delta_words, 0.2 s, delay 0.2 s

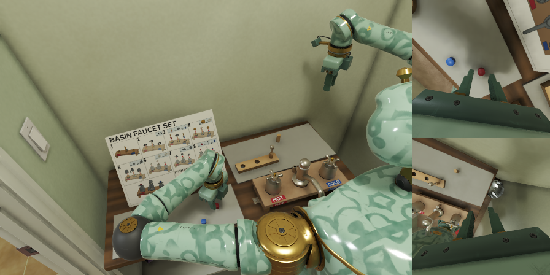R 389 535 771, 1 100 0, 65 -1 76, 32. L -45 779 471, 0 100 0, 53 0 85, 34. Base. Camera 1675, -7 70 71, 99 10 0

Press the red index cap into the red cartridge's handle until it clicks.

R right 0 L down 22 B500500500
